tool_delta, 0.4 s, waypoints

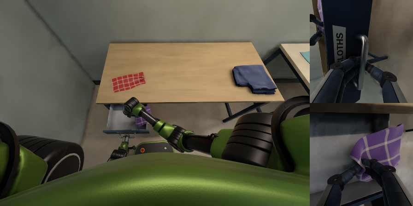R -152 862 290, 26 96 4, 97 -26 1, 0, tips 0 -6 146, 12 9 147, -12 11 147. L -223 934 135, -1 56 83, 1 83 -56, 0, tips 0 7 144, 12 -1 144, -12 1 145. Base. Camera 1661, 0 91 42, 100 0 0

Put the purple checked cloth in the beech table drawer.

R499460522496500500500t500517491i500486494m500489495 L500498497500500500500t500480488i500508496m500511494 B500500500
